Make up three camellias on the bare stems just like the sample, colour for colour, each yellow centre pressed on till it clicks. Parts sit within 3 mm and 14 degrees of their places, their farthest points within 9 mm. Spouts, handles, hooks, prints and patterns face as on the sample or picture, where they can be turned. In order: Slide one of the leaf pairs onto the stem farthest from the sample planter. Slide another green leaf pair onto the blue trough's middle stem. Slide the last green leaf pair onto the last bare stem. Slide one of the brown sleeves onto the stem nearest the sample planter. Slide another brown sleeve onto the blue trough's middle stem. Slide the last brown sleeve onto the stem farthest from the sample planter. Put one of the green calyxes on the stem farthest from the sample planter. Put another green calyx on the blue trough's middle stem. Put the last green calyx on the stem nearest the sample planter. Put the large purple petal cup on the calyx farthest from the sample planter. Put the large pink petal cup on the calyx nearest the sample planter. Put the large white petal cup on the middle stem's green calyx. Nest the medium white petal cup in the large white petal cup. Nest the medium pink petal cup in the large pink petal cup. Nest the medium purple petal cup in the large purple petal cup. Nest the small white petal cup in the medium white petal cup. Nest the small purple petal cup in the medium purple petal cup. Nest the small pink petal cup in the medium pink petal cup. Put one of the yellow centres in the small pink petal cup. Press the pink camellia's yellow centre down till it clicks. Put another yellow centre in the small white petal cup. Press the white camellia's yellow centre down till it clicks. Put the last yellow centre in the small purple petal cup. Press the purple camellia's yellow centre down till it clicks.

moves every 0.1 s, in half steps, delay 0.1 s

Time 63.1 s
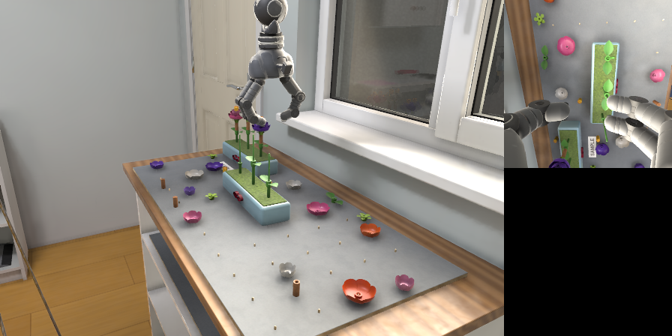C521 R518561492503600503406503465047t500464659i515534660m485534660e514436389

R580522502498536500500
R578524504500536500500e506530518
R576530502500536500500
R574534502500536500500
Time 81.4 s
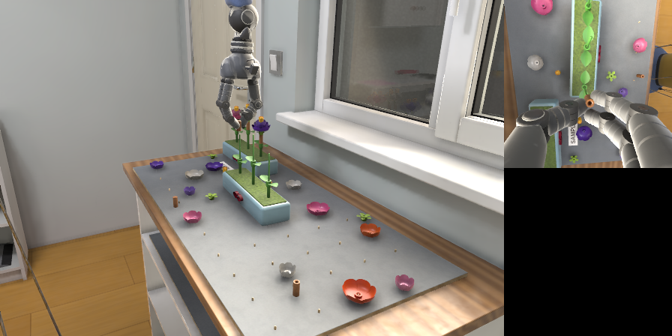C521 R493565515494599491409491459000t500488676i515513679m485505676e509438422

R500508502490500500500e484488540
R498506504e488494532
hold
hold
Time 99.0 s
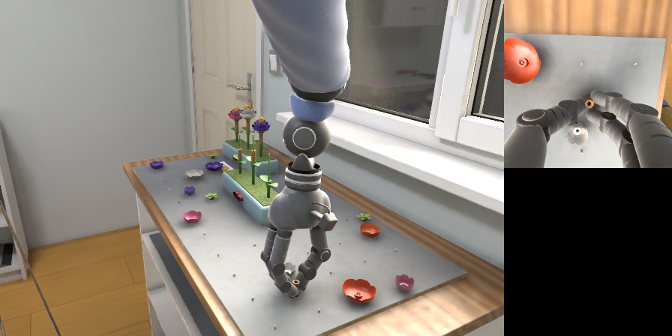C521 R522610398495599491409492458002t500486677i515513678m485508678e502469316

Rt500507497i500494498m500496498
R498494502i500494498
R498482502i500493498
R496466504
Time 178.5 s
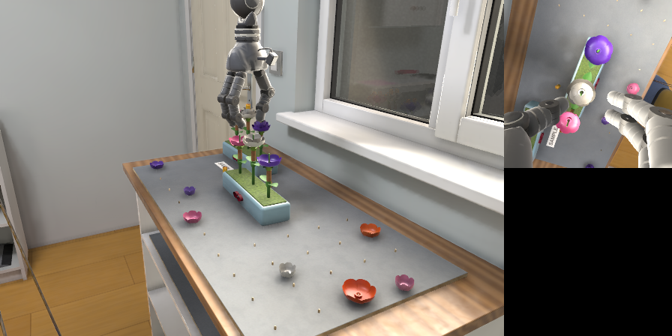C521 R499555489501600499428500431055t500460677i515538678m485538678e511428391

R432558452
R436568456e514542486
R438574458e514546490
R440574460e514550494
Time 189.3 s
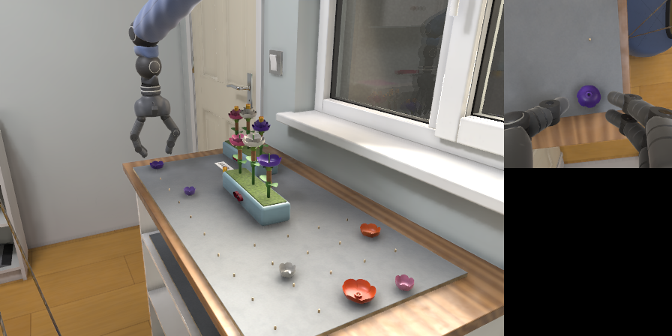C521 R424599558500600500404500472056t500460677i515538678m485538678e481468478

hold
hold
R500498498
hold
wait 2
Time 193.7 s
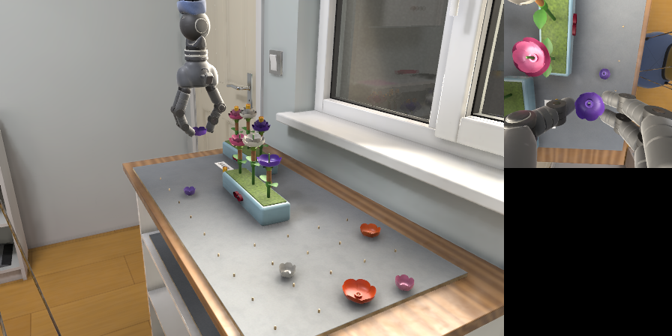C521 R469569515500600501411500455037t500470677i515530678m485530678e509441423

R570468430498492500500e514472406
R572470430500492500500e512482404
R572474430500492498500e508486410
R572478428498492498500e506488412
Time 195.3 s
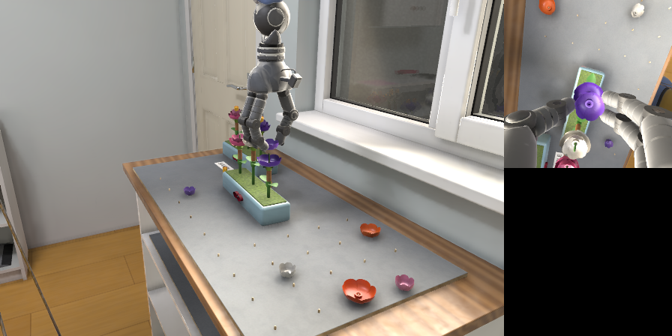C521 R514566471500600500420500440037t500470677i515530678m485530678e513436372

hold
hold
R494498506
hold
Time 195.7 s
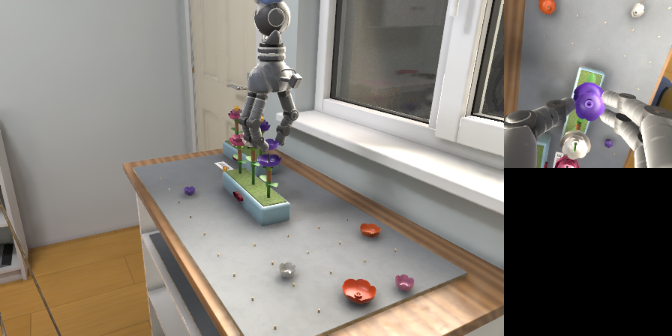C521 R513566472500600500420500440037t500470677i515530678m485530678e513436373

hold
R498496500
hold
R498498500500498500500
R500502500498496502500
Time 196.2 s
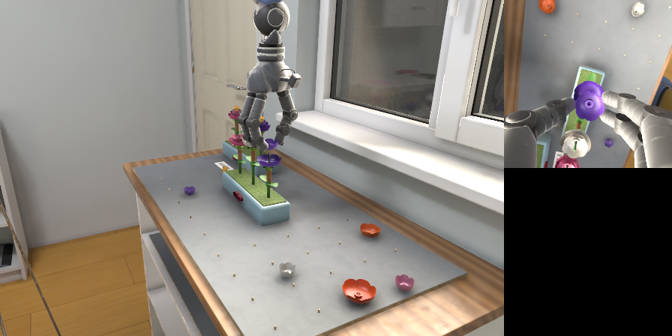C521 R513566472500600500420500440037t500470677i515530678m485530678e513436373

R502504500494494502500
hold
R496500502498498500500
R496498500
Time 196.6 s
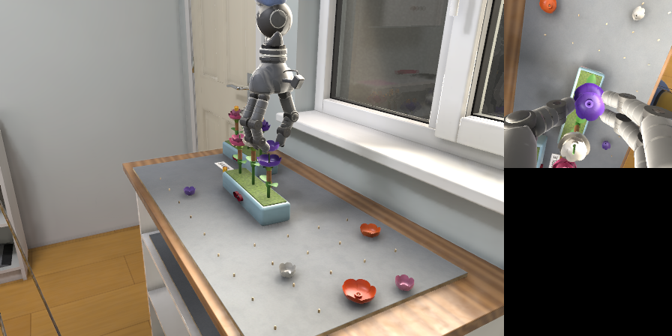C521 R514567472499600497422497437037t500470677i515530678m485530678e514436375

hold
hold
hold
R496502502500500502500
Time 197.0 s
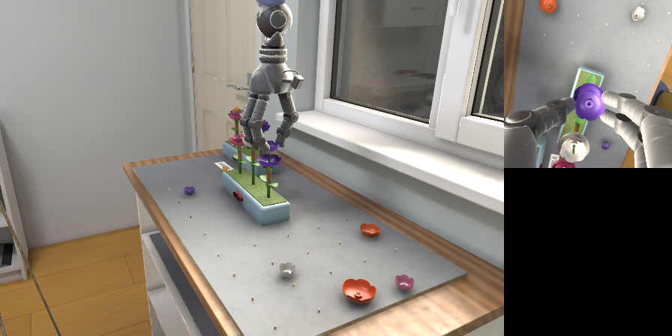C521 R514567472499600497422497437037t500470677i515530678m485530678e514436375

R496506502
R498508502
R498508502
R496514500
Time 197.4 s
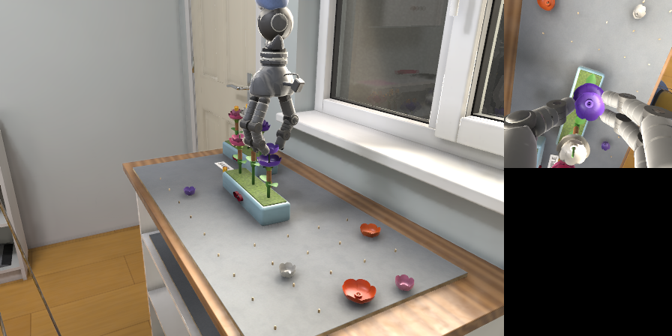C521 R514569472498600497422496437037t500470677i515530678m485530678e514437375

R496518500
R498512500
R498504502
hold
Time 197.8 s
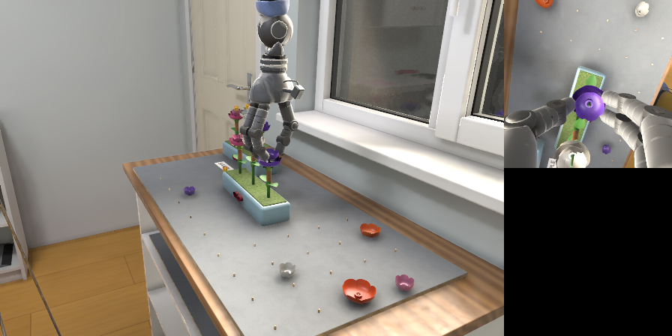C521 R514572472498600497422497437037t500470677i515530678m485530678e515440376

hold
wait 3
R498496498
hold
hold
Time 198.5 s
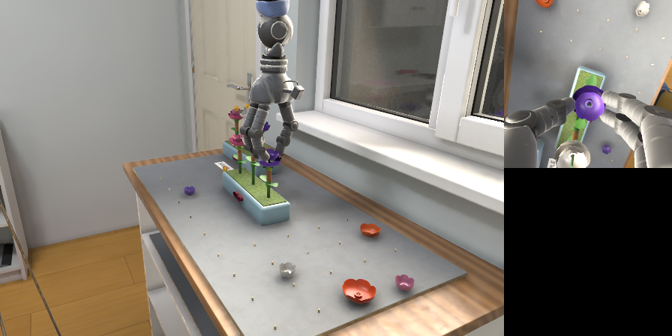C521 R514572472498600497422497437037t500470677i515530678m485530678e515440376

hold
Rt500503500i500498500m500497500
Rt500499500i500500501m500499500
Rt500498500i500502500m500502500
Rt500497500i500503500m500503500
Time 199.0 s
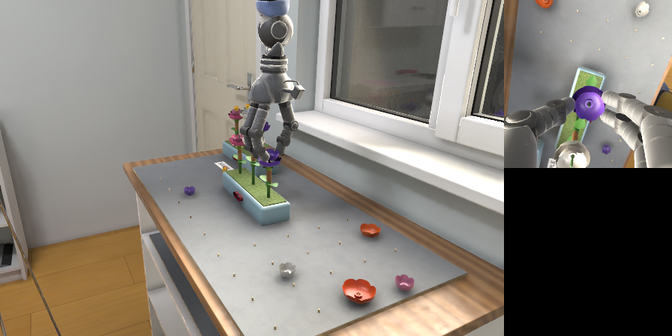C521 R514572472498600497422497437038t500469677i515530678m485530679e515440376

Rt500497500i500504500m500504500
Rt500494500i500506500m500506500
Ri500504500m500504500
hold
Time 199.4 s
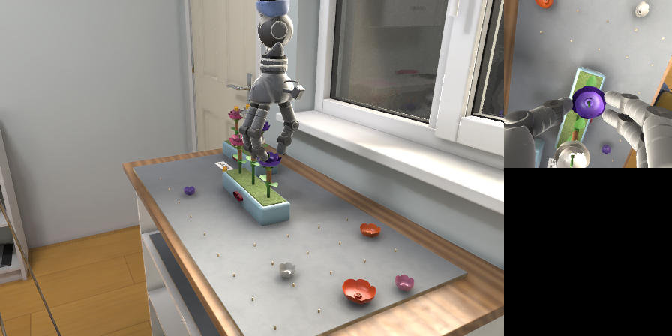C521 R514572472498600497422497437050t500463677i515535678m485536679e515440376

hold
hold
R496486500
R496466496500502500500
R500464472500504500500e492480468
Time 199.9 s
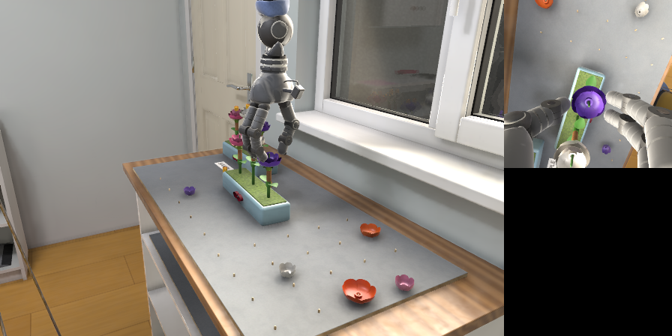C521 R514570472498600497422497437052t500462677i515536678m485536679e514438374

R504484436500508500500
R506508408500510500500
R508524402502510498500
R508532406502510498500e488526410
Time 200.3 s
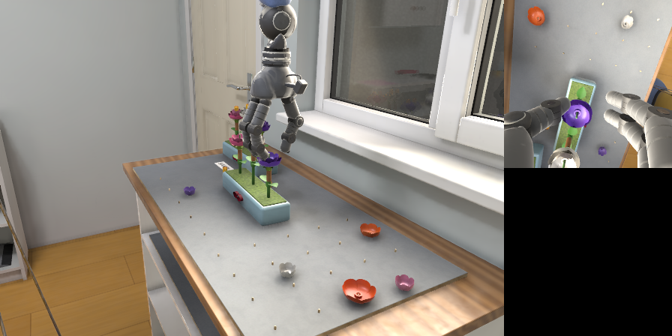C521 R515568460498600498419497441052t500462677i515536678m485536679e513438362

R508536408500510500500
R508538410500510500500
R506542412500510498500
R506546412500510498500
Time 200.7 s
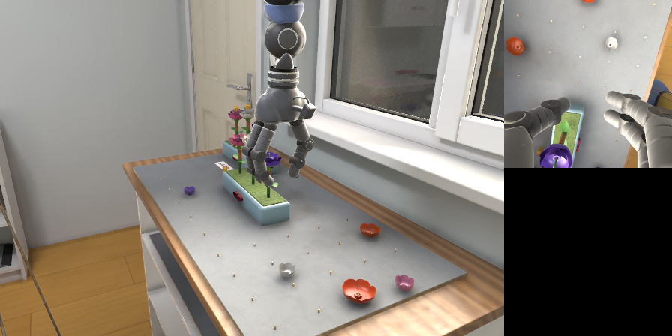C521 R518577437498600499415498448052t500462677i515536678m485536679e509446338

R506548416500510498500e478560416
R506554416500512498500e476566420
R506560422500512498500e474554428
R504560436500510498500e478548444
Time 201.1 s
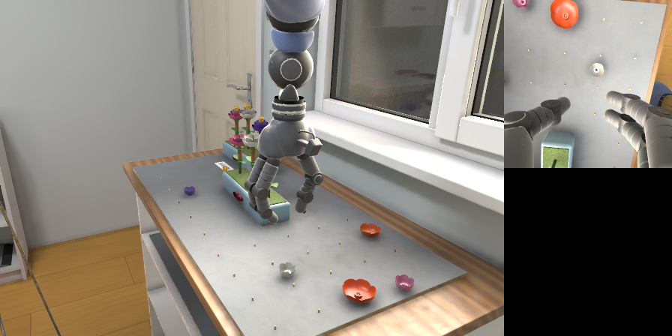C521 R520589418499600500411499455052t500462677i515536678m485536679e503457321

R502554460500506498500e486556464
R500534480500504498500e492546480
R498516494
hold
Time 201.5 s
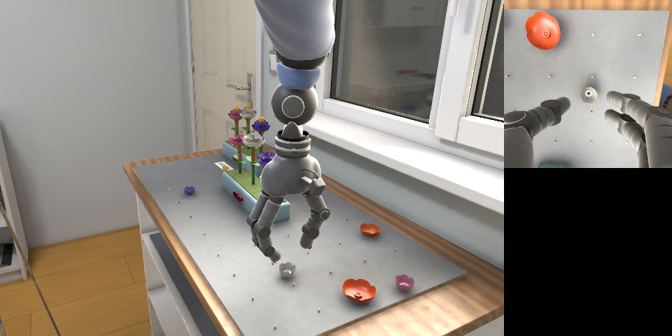C521 R521599410500600500409500459052t500462677i515536678m485536679e501465316

R496496502
R496496500
R496508500t500505499i500497500m500496499
R496530502t500518495i500487497m500486497
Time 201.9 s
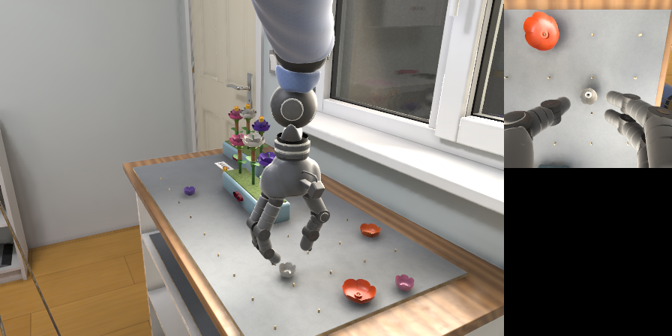C521 R521599411500600500409500459052t500462677i515536678m485536679e501466316

R496544502t500507498i500495499m500494499
R498544502t500519494i500485496m500485496
R498532500t500492502i500504501m500505501
Ri500505502
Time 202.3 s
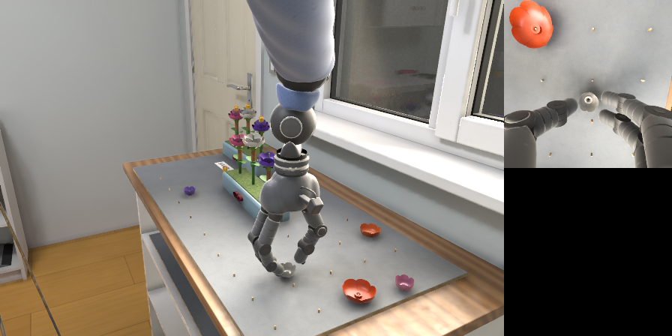C521 R520608411500600500409500459030t500474674i515527676m485527677e503469318

Rt500486504i500509503
Rt500494502
Rt500499501i500501500
R498498502
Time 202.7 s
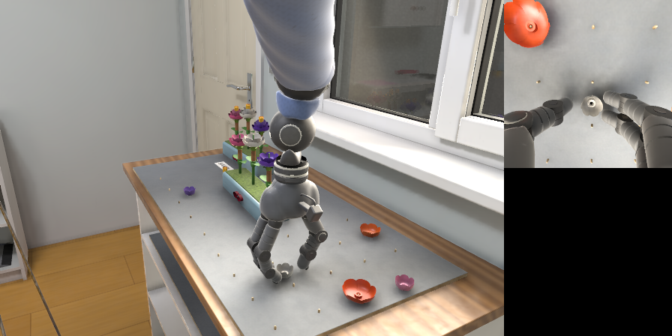C521 R520610411500600500409500459044t500465677i515532678m485532678e503470318

hold
R498490502
R498470500e498482498
R496452500e494480492
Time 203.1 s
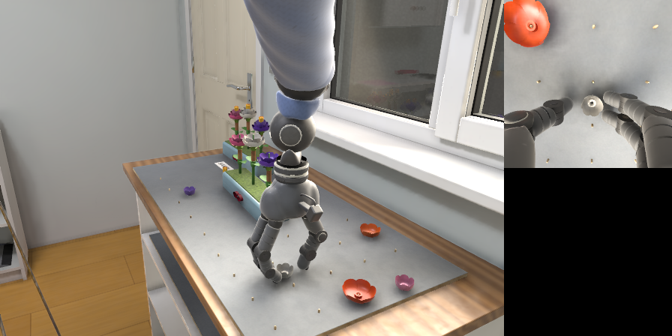C521 R521609411500600500409500459043t500466677i515532678m485532678e503470318

R492446498e490480484
R488458496
R494474500
R496492500
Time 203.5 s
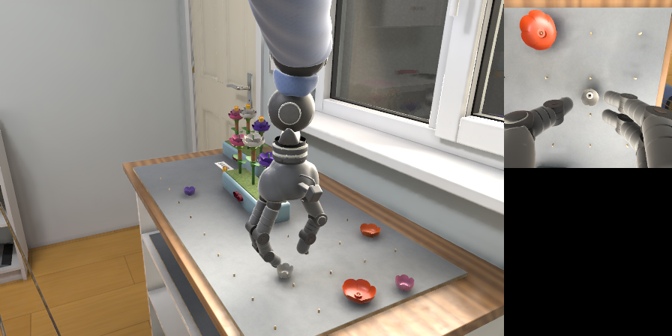C521 R520600410500600500409501459043t500466677i515532678m485532678e501465315

hold
hold
R498520502
R498542502
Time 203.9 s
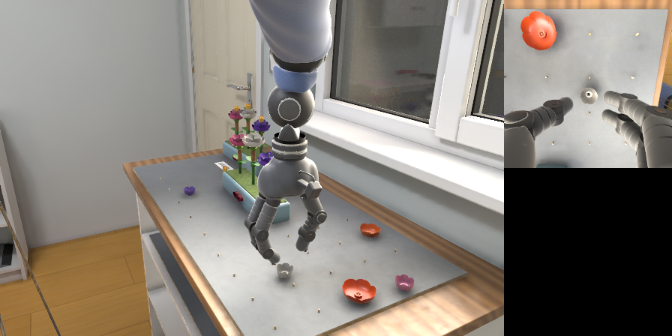C521 R519599410500600500409500459043t500466677i515532678m485532678e501465315

R498548500
R498540500500500500500
R498522500
hold
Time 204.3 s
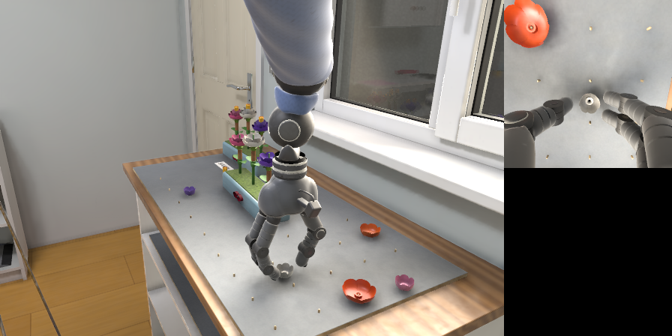C521 R520609410500600500409499459043t500466677i515532678m485532678e503470318

R496496502
hold
Rt500505500i500496500m500497500
R498498500t500506500i500495500m500496500
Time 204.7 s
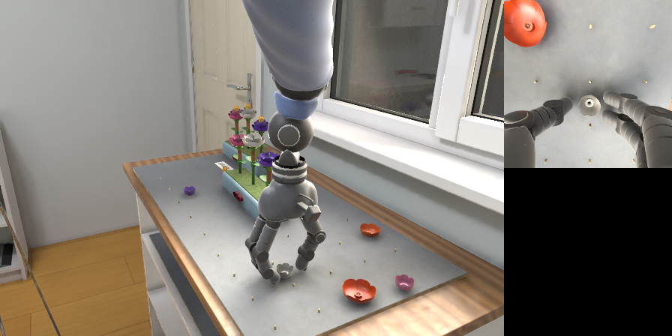C521 R520610410500600500409500459043t500466677i515532678m485532678e503470318

hold
Rt500506499i500495500m500496500
Rt500506500i500495500m500496500
Ri500495500m500496500
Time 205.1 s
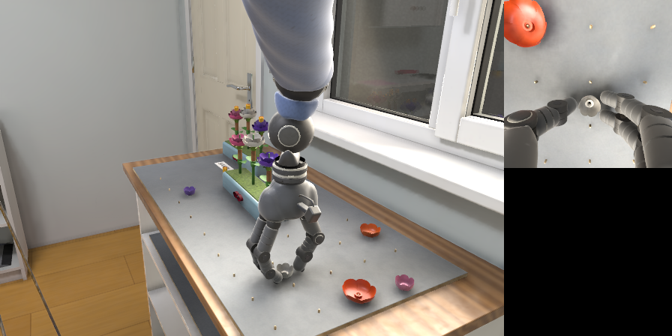C521 R520610410500600500409500459033t500472677i515527678m485528678e503470318

Rt500505500i500495500m500496500
Rt500501500i500499500m500496500
Ri500501500
Rt500503499i500498499m500499500
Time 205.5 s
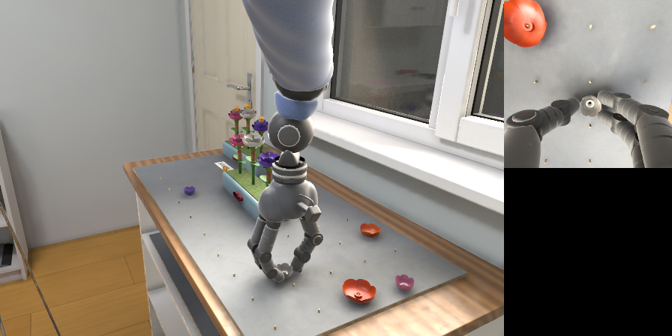C521 R520610410500600500409500459025t500477677i515524678m485524678e503470318

R498494502t500505499i500496499
R498482502i500497499
R496466504t500504499
R494448520m500498499e502476506
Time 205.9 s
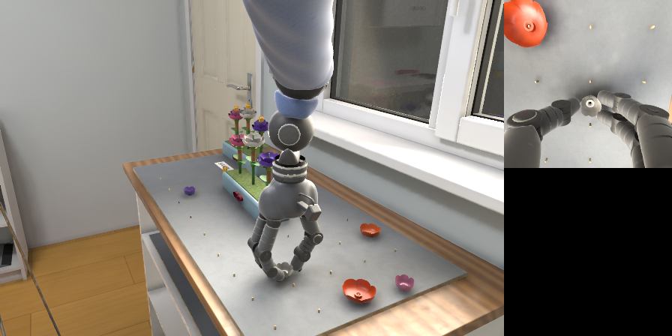C521 R520608410500600500409500459024t500478677i515523678m485525678e502469317

R490434540498498500500t500503499e512464524
R486428560498496500500
R484428574i500497499
R484432580500498500500i500496499
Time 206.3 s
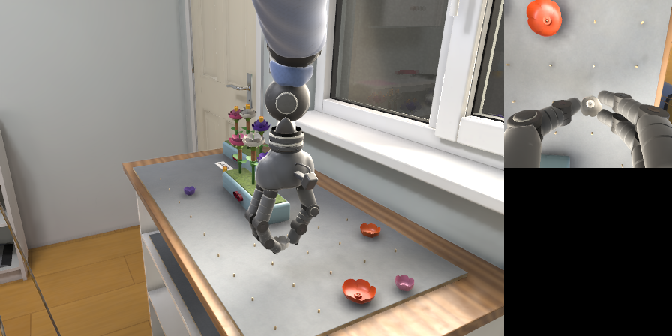C521 R518594420500600500410500457024t500478677i515524678m485525678e506462325

R484436580500496500500t500504498m500497499
R482438582500496502500e522464566
R482440584500496502500
R482442586
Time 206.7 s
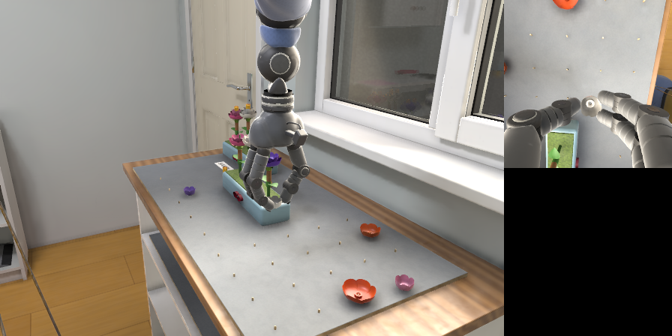C521 R515581437500600500410500456023t500478676i515523678m485525678e511454340

R482444586500498500500
R482444586500496500500
R480446588500496500500e510450584
R480450588500496500500e504434588
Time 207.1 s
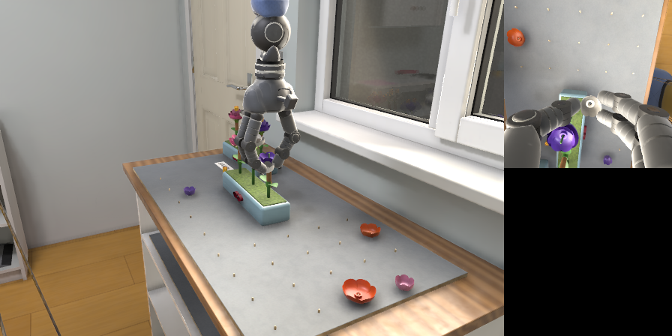C521 R512571454500600500411500454023t500478676i515523678m485524678e513449352

R480448592e502446586
R480454590500498500500e502470582
R482458592500496500500e500476584
R482468590
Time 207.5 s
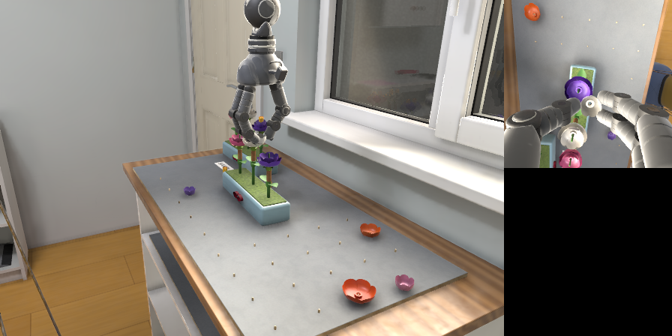C521 R508561473500600499412500452023t500478676i515523678m485524678e514438372

R482478588502498500500
R484502566502498500500
R490520538
R496518514
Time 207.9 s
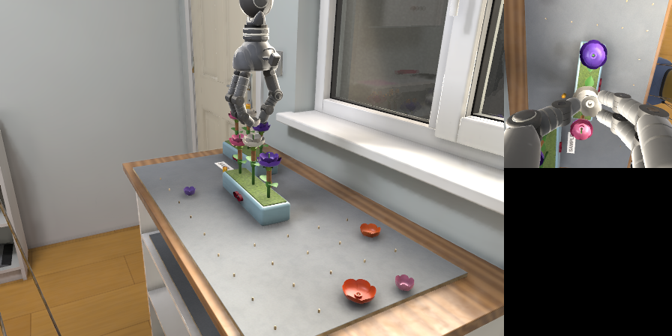C521 R505557491500600499413499450023t500478676i515523678m485524678e513436389

R496506502
hold
hold
R498502502496500502500
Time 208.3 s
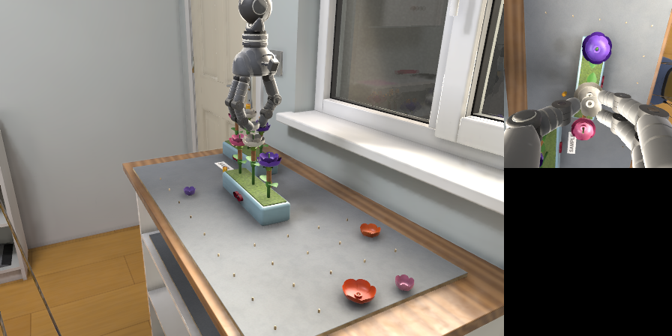C521 R505560492500600500413500450023t500478676i515523678m485524678e514437391

R498508504492500504500
R498514504
R498516502
R498514500
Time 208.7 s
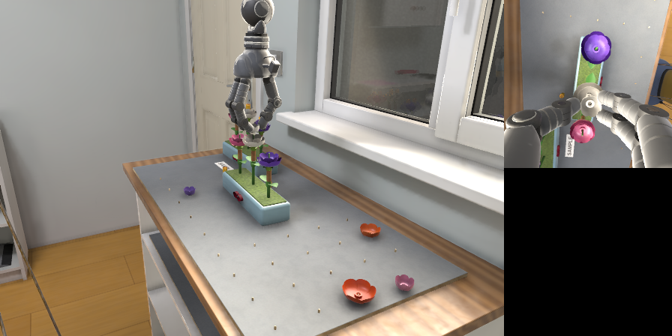C521 R505562493498600496413496450023t500478676i515523678m485524678e514438394

R496510500
R496504500
hold
hold
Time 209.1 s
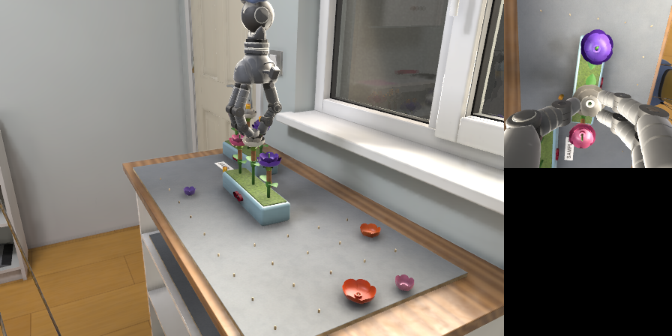C521 R505564492498600496414496450023t500478676i515523678m485524678e514440395

Rt500502499i500497499
Rt500501500i500499500m500499500
Rt500499500i500501500m500501500
Rt500498500i500503500m500503500
Rt500497500i500504500m500504500
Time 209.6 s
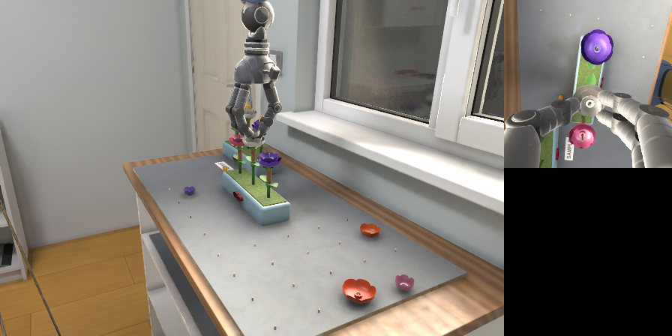C521 R505564492498600497414496450025t500477677i515524678m485525678e514440395

Rt500496500i500505500m500505500
Rt500491500i500507500m500507500
Rm500504500
Rt500494500
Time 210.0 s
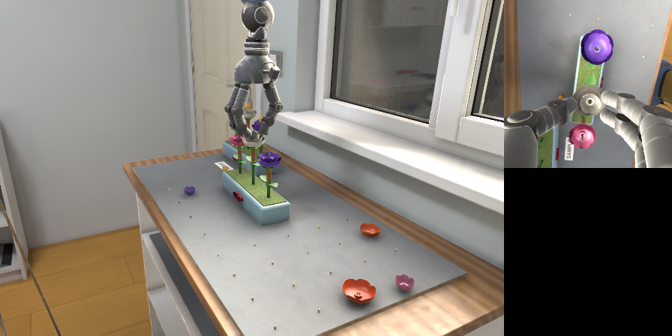C521 R505564492498600497414496450038t500470677i515530678m485531678e514440395

hold
R496494502e498494506
R492472502
R482452506e486452508
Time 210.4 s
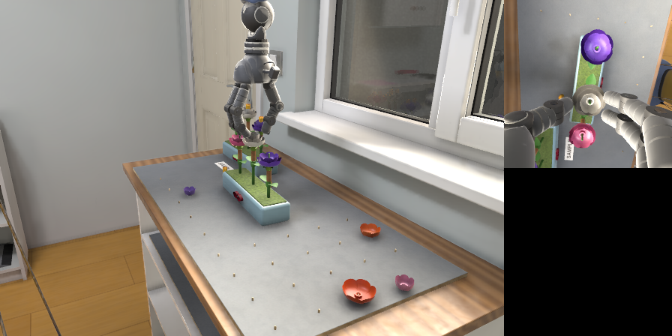C521 R504562493498600496414496450043t500466677i515533678m485532678e514438395

R450462514e482446524
R416490522500500498500e490476534
R402526526e500516544
R406550528502500500500e504536548
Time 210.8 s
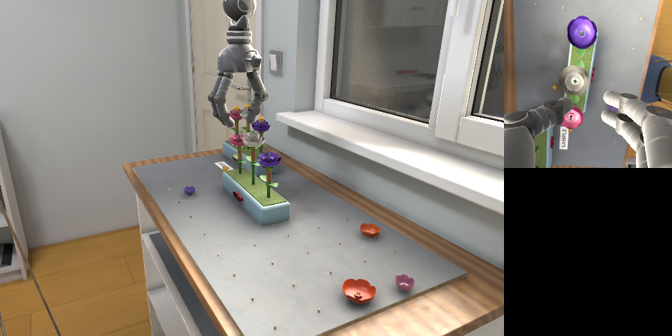C521 R492559496499600497413498450043t500466677i515533678m485532678e511430399

R412566526502500500500
R416570522502500500500
R420574520502500500500
R424580520e502566556
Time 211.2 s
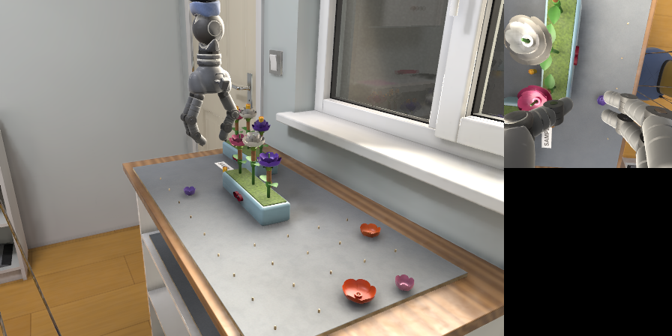C521 R474573501499600498413498450043t500466677i515533678m485532678e511439411

R432586518504500500500e498564554
R442590516e500574544
R460578510e504586524
R478562504502500498500e506572510
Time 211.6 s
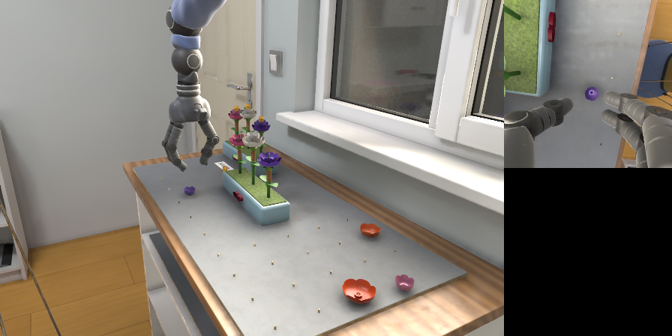C521 R461593505500600499414499450043t500466677i515533678m485532678e511453424

R490534502
hold
hold
hold
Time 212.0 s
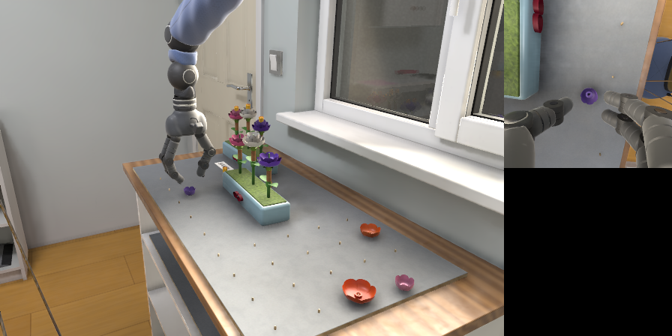C521 R459599505501600500414500450043t500466677i515533678m485532678e511462426

R500520500
R500544500500500502500
R498550500
R498540500
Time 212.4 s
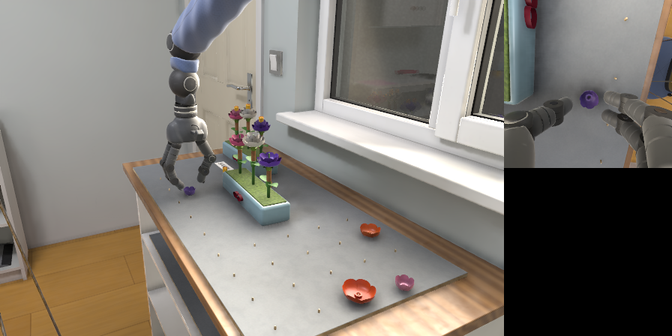C521 R460607505499600500414499450043t500466677i515533678m485532678e512468426

R498522500
R496506500
hold
hold
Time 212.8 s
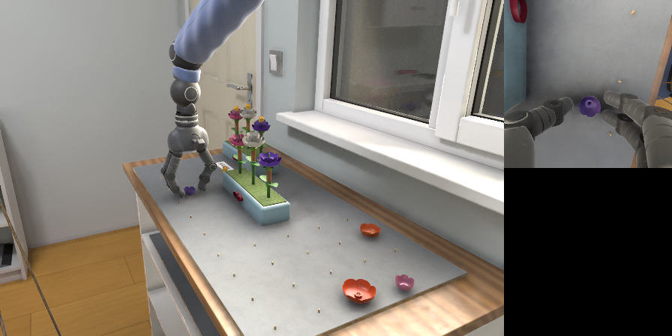C521 R460610505500600500414500450043t500466677i515533678m485532678e512471427

Rt500504500i500496500m500497500
Rt500505500i500495500m500496500
Rt500505500i500495500m500496500
Rt500505500i500495500m500496500
